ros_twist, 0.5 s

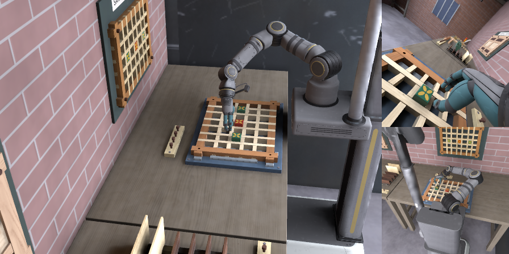R 424 230 84, -13 12 -98, 8 99 11, 31, tips 13 18 104, 18 61 105, 3 63 105. Base. Camera 281 1778 1072, 16 -83 -54, -98 -18 -2

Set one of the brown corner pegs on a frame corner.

twist: {linear: {x: 0.208, y: -0.054, z: 0.000}, angular: {x: -0.13, y: -0.09, z: -0.64}}
gripper: {position: 0.008}
thumb: {thumb_x: 0.000, thumb_y: 0.013, thumb_z: -0.003}
index: {index_x: 0.000, index_y: -0.013, index_z: -0.003}
middle: {middle_x: 0.000, middle_y: -0.008, middle_z: -0.002}
cmd_vel: {linear: {x: 0.000, y: 0.000}, angular: {z: 0.000}}
